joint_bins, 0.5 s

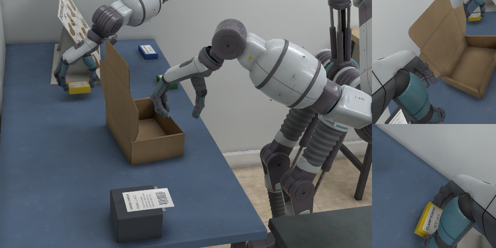R joints 67 38 -69 80 37 -54 47, 829 -214 52, 0 0 -100, 100 4 0, 70, tips 21 9 153, 30 100 154, 6 100 154. L joints 28 45 -8 116 54 -80 -2, 616 326 208, -1 0 -100, -88 47 1, 62, tips 21 -17 153, 30 -99 155, 6 -99 154. Torso joints 542. Base. Camera 1015 1542 877, -28 -83 -49, -95 29 6

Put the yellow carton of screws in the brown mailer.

138 144 130 175 134 96 141 118 128 128 128 128 128 128 128 128 128 129 128 128 128 128 128 128 134 128 128 128 128 128 128 128 128 128 127 128 128 128
